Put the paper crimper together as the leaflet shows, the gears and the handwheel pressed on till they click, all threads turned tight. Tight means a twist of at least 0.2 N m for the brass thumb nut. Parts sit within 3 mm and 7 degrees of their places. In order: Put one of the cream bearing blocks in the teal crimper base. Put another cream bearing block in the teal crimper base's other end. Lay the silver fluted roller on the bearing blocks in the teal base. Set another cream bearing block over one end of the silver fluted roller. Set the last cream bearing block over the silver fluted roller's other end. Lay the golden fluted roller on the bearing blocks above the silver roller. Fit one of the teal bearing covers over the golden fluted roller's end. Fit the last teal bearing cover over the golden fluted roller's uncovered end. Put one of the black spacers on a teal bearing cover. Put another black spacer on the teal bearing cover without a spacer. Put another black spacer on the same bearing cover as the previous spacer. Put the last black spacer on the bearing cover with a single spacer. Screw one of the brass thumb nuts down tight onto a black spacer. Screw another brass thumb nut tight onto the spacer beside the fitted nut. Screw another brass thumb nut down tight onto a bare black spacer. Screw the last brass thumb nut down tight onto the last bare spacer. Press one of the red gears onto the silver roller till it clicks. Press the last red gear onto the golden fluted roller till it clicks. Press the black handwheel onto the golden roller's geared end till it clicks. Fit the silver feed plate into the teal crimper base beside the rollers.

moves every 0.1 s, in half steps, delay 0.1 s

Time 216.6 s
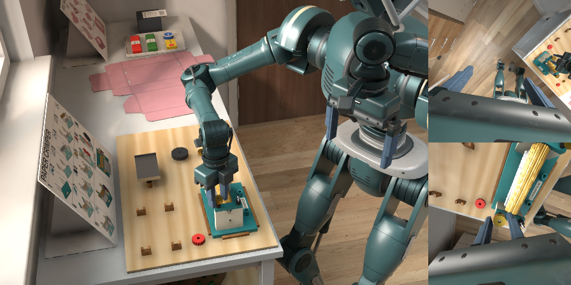C536 R494736511500600500566500576032e482686585 L561648446500600500434500575110e632615437

R500500502500390500500
R500500500500392500500
R500500500500392500500
R500500500500388500500
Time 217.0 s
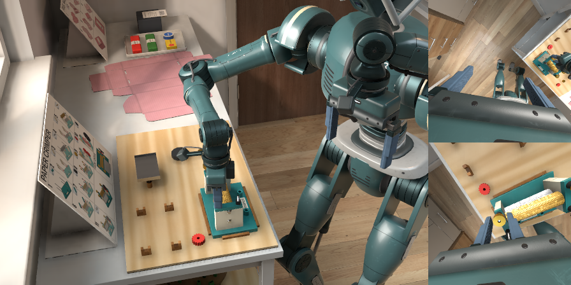C536 R494736511500600501492499600032e481683584 L561648446500600500434500575110e632615437

R500500502500388500500
R500500500500388500500
R500500502500388500500e494480499
R498500500500390500500
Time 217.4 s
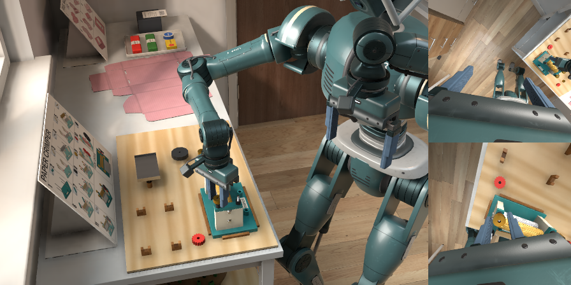C536 R494736511500600501422499562032e480680584 L561648446500600500434500575110e632615437

R498500500500390498500
R498500500500390498500
R498500500500390500500
R500500500500390500500
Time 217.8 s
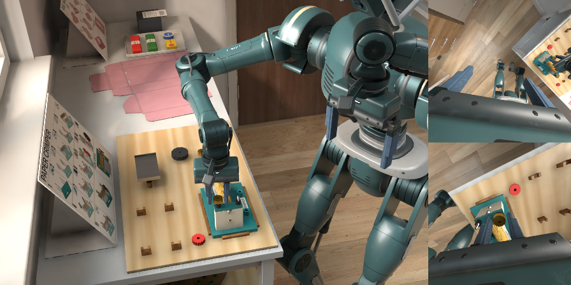C536 R494736511500600501400500497032e479677584 L561648446500600500434500575110e632615437

R500498498500388500500
R500500500500390500500
R500500500500390500500
R500500498500390500500
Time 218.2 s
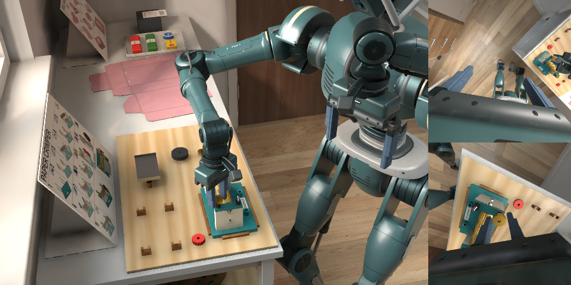C536 R494736511499600501440500420032e479675584 L561648446500600500434500575110e632615437

R498500498500390500500
R498500498500390500500
R500500500500390500500
R502500500500388500500e498484496
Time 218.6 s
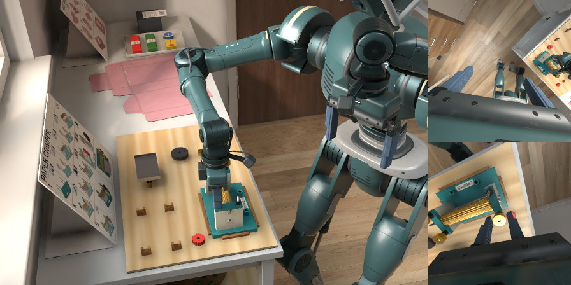C536 R493736511499600500516500401032e478673584 L561648446500600500434500575110e632615437

R500500500500390500500
R500500498500396500500
R500500500500434500500
hold
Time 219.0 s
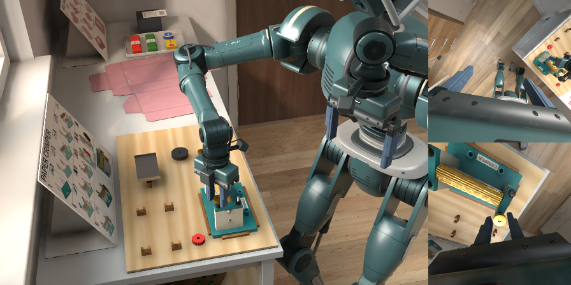C536 R494736511499600500582500442032e478670583 L561648446500600500434500575110e632615437

R500500500
hold
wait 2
R500500500500500500481
hold
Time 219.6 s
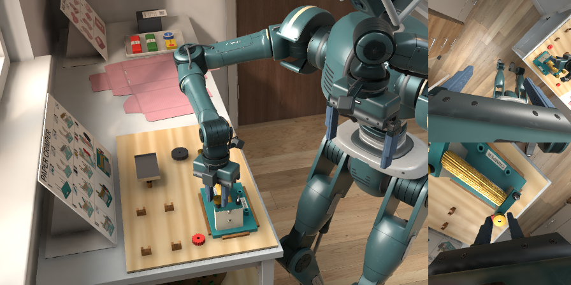C536 R494736510499600499587500451032e478670583 L561648446500600500434500575110e632615437

hold
hold
R500500500500524500500
R500500500500568500500
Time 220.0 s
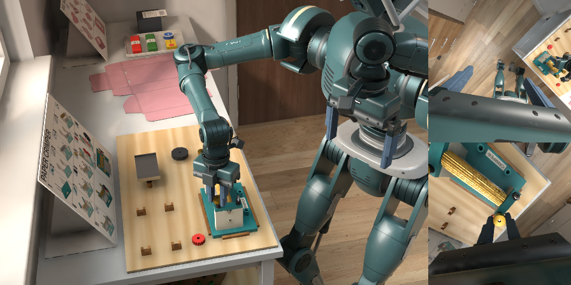C536 R494736510499600499587500451024e478670583 L561648446500600500434500575110e632615437

R500500502500598500500
R500500502500610500500
R500500502500612498500
R500500502500612498500
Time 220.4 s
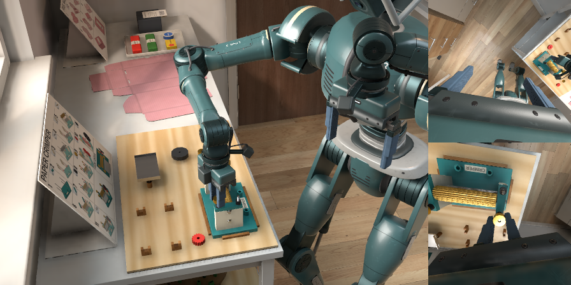C536 R494736511499600500543500410024e478672584 L561648446500600500434500575110e632615437

R500500502500612500500
R500500502500612500500e500504502
R500500500500610500500
R500500500500612500500
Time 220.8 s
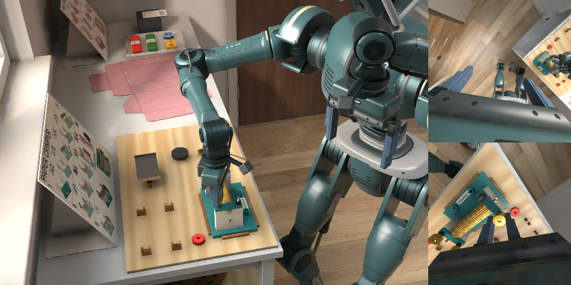C536 R494736511499600501464500407024e478674584 L561648446500600500434500575110e632615437

R500500500500614500500
R500500500500612500500
R500500500500612500500
R500500500500610500500
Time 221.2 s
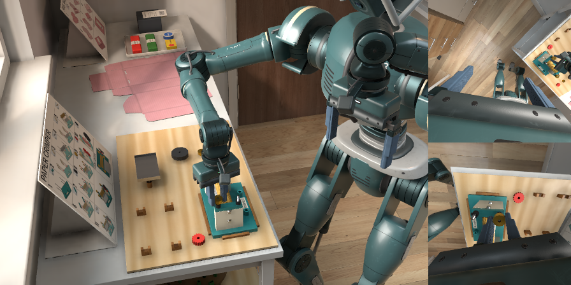C536 R494736511500600501407500463024e479676584 L561648446500600500434500575110e632615437

R500500500500610500500
R500500498500612500500
R500500498500612500500
R500500498500612500500
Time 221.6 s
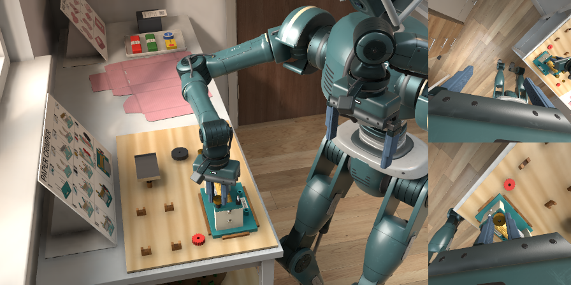C536 R494736511500600501409500542024e480679584 L561648446500600500434500575110e632615437

R500500498500612500500
R500500498500614500500e502508502
R498500498500610500500
R498500498500612500500
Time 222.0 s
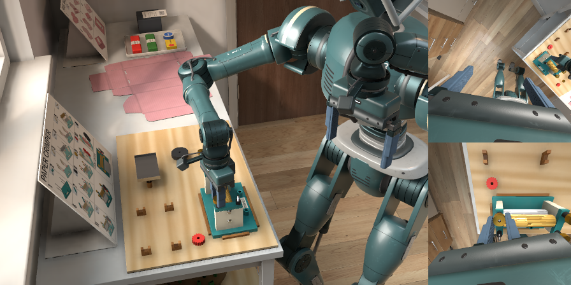C536 R494736511501600501468500595024e481682584 L561648446500600500434500575110e632615437

R498500498500614500500
R498500498500612500500
R498500500500612500500
R498500500500612500500
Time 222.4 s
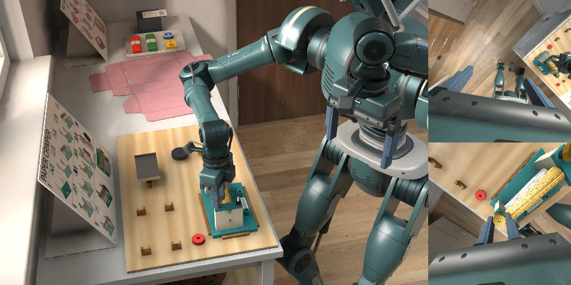C536 R494736511501600500547500588024e482685585 L561648446500600500434500575110e632615437

R498500500500588500500
R498500500500546500500
hold
hold
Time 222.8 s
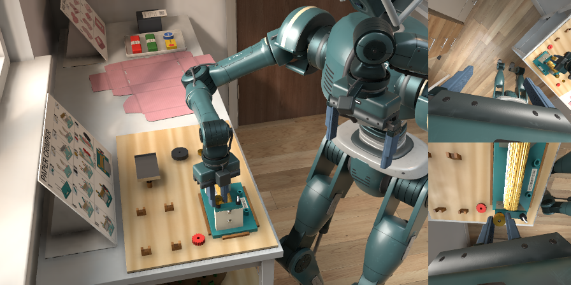C536 R494736510500600500589500546024e483688585 L561648446500600500434500575110e632615437

R498500500500498500510
R498500500500498500508
hold
hold
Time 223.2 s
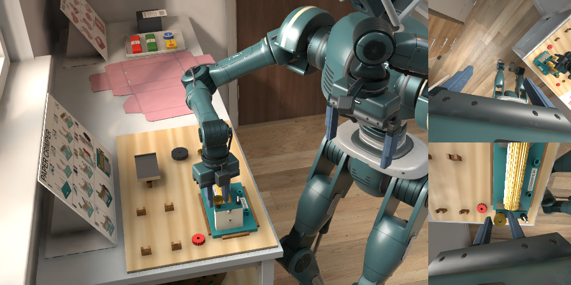C536 R494736510500600499589500546034e483688585 L561648446500600500434500575110e632615437

R502500500500492500500
R502500502500454500500
R502500502500412500500
R500500500500392500500
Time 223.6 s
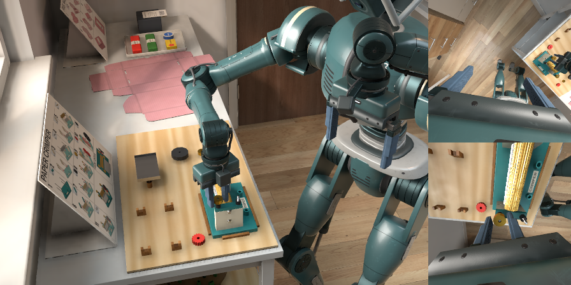C536 R494736511500600500582500557032e483687585 L561648446500600500434500575110e632615437

R500500500500390500500
R500500502500388500500
R500500502500388500500
R500500500500388500500e494480499
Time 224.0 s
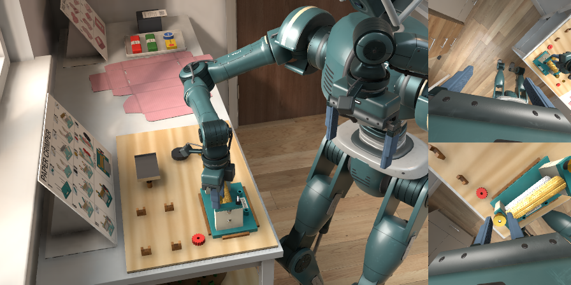C536 R494736511501600500516499599032e481684585 L561648446500600500434500575110e632615437

R500498500500386500500
R500500502500386500500
R498500502500388500500
R498500500500386500500
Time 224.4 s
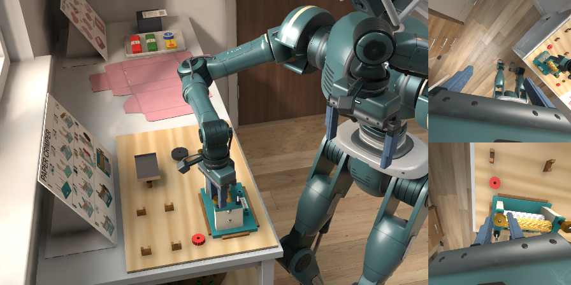C536 R494736511500600501439499579032e480681584 L561648446500600500434500575110e632615437

R500500500500386500500
R500500500500388500500
R498500500500386500500
R498500500500388498500
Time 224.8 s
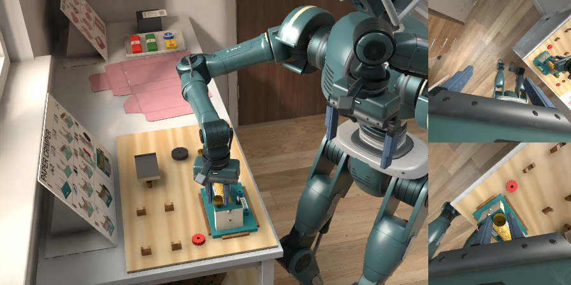C536 R494736511499600502400499509032e479678584 L561648446500600500434500575110e632615437

R500500500500388498500
R498498498500386500500
R500500498500388500500e496482498
R500500500500388500500
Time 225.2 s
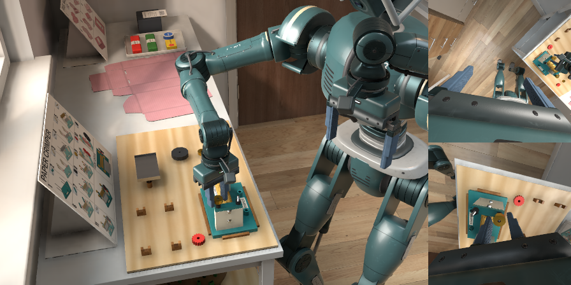C536 R494736511499600501426500433032e479676584 L561648446500600500434500575110e632615437

R500500500500386500500
R500500500500388500500
R500500498500386500500
R500500498500386500500
